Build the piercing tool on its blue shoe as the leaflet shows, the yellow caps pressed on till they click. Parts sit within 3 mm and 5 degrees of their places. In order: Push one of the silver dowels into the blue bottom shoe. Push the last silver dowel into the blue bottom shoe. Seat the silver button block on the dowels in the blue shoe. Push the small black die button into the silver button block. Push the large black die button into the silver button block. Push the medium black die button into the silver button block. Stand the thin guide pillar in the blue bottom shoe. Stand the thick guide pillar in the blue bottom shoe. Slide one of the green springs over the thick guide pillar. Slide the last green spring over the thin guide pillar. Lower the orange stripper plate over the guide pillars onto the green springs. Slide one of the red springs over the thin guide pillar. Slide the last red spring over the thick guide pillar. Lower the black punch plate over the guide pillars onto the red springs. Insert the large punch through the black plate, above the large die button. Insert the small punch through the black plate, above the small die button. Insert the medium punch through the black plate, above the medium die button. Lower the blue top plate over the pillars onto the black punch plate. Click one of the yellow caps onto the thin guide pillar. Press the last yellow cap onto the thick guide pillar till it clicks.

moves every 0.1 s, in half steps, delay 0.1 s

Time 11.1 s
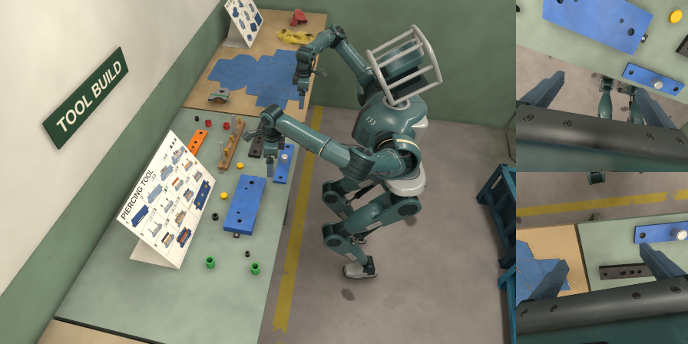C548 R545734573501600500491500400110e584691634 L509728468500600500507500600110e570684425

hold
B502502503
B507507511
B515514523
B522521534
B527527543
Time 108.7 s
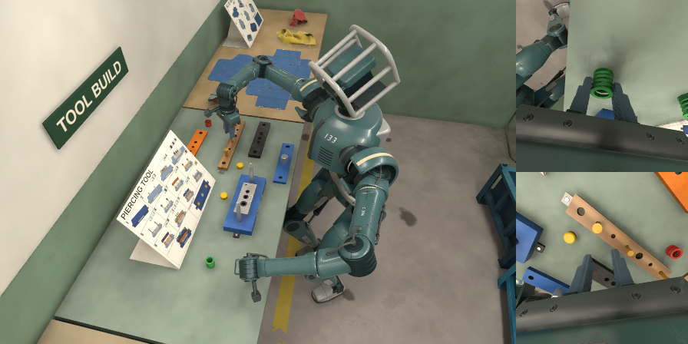C548 R466750533500600500440500580028e500707598 L494778391504588547400501508031e562701360

hold
L500488500
L500472500
L500446500e514472500
L500428507
L498426537500500500500
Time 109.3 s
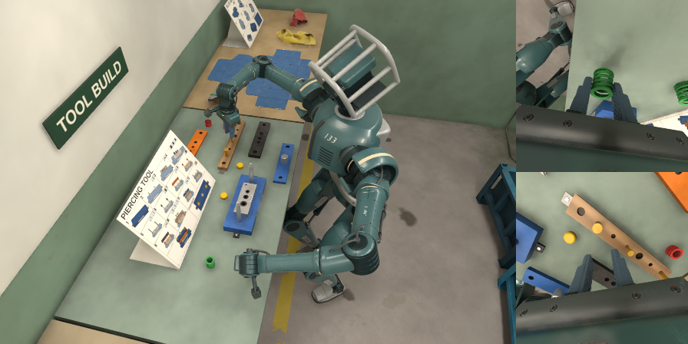C548 R466750533500600500440500580028e500707598 L494769391504588547400501507031e563698360

L498438567
L495452587
L494464596500498500500e479470515
L493470600e471468520
L495470601e467472522
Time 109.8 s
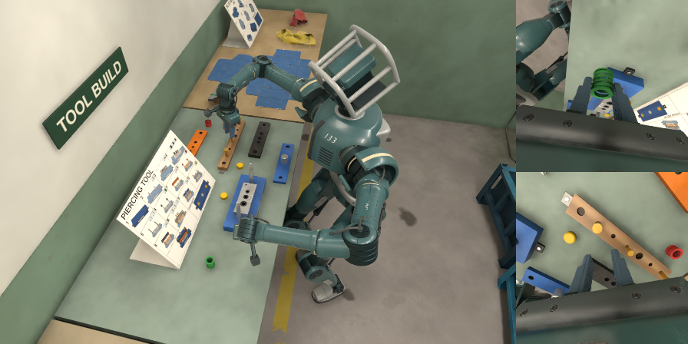C548 R466750533500600500440500580028e500707598 L493755412504589546400501506031e562690362

Re502492501 L495470601e463476524
L493470600502498501500e459470531
L493470600
L494470603
L493470600499498502500
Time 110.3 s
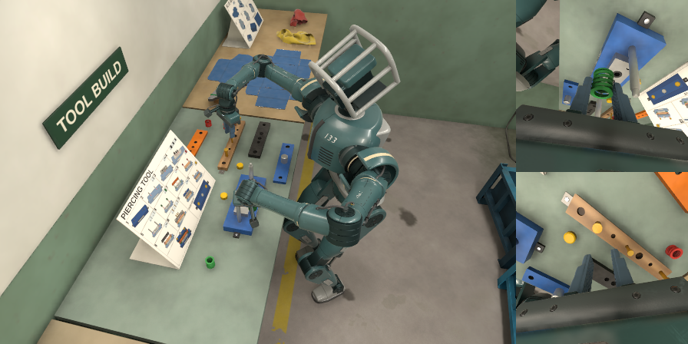C548 R466750533500600500440500580028e500706598 L492747440503588547400501505031e551682370

L494470598
L493470600e456464558
L493470600
L493470600502498501500
L494472598
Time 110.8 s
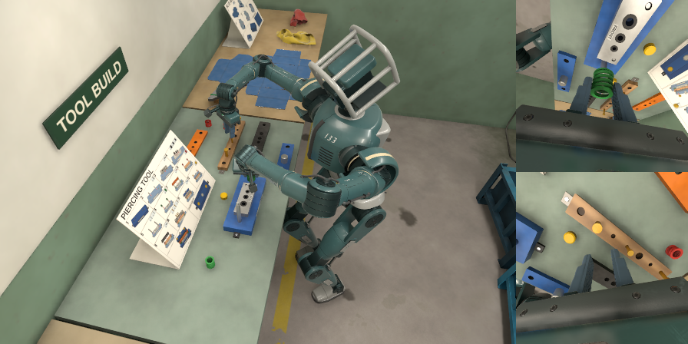C548 R466750533500600500440500580028e500706598 L490739468502589546400500504031e539673385

L495484587
L495500575e471488557
L497516546
L499522516
L500516500
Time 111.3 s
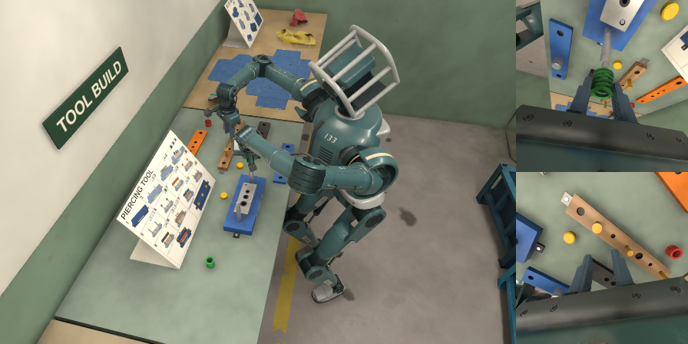C548 R466750533500600500440500580028e500706598 L489738487502588547400500504031e530669401

hold
hold
hold
L500504500
L499510502501498498500
L501516503
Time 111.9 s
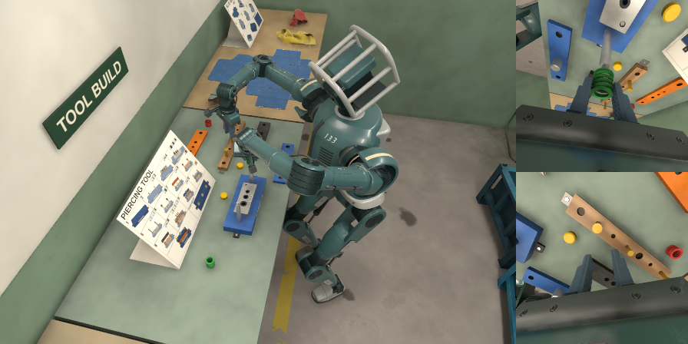C548 R466750533500600500440500580028e500706598 L489740486501588547400500504031e529670401

L500518500
L500518500
L500518500
L500522500
L500528500
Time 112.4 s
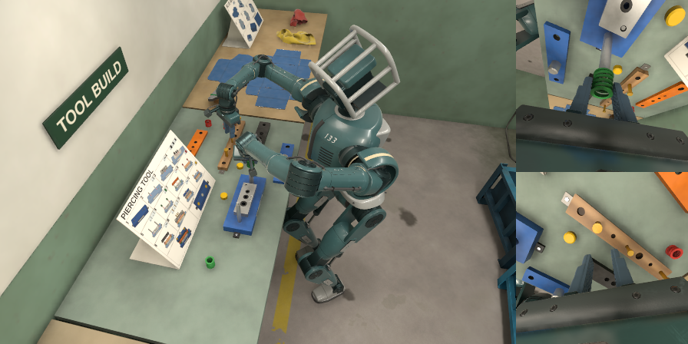C548 R466750533500600500440500580028e500706598 L489744487502588547400500503031e528672401

L500538500
L500548500
L500552500
L500554500
L500554500e485518512
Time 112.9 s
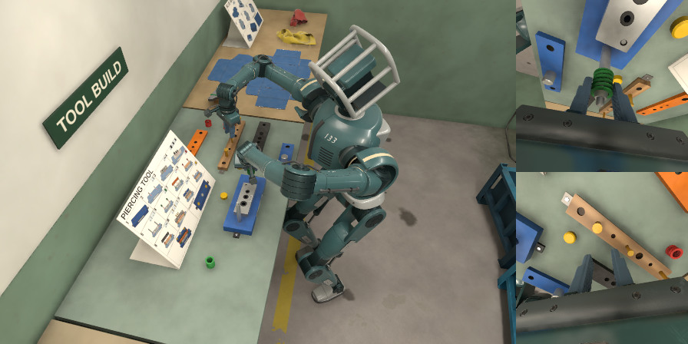C548 R466750533500600500440500580028e500706598 L489756487502588547400500503031e525678402

L500552500
L500542500
L500532500
L500522500
L501516498498500499500
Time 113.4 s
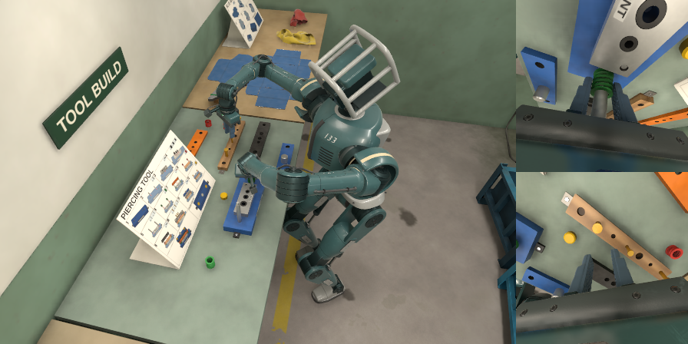C548 R466750533500600500440500580028e500706598 L489768487502588547400500503031e521683404

hold
hold
L500502500500500500511
L500498500
L499486502
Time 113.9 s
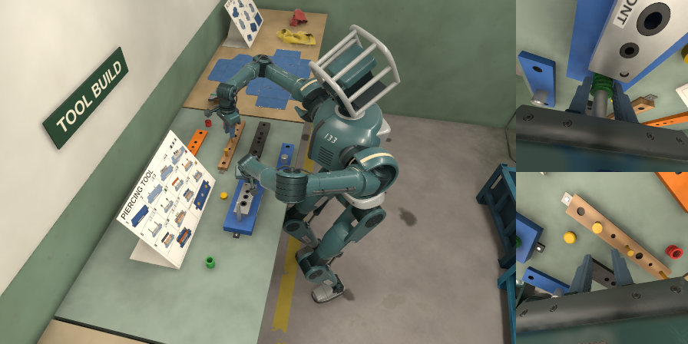C548 R466750533500600500440500580028e500706598 L489770487502588547400500503037e521684404

L500470500500500500505
L500446500
L500424500
L499408497
L493402489498498499500
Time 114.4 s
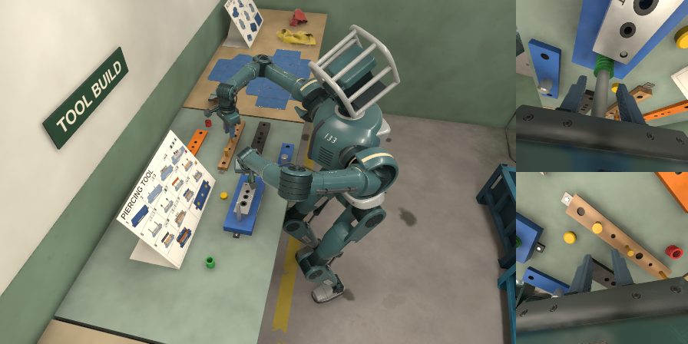C548 R466750533500600500440500580028e500706598 L489759487502588547400500503047e524678402

L478416464500494500500e531468477
L462442440500490500500
L451476421500488500500
L444504412500486500500
L444518410501486498500
